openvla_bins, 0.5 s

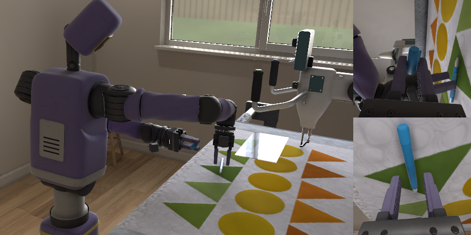R 153 148 1260, -9 99 7, 98 10 -15, 30. L 60 85 1177, 88 19 -44, 2 90 43, 14. Camera 1437, 5 -96 -29

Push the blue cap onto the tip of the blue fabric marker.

127 139 130 128 128 128 113 128 128 128 128 128 128 0
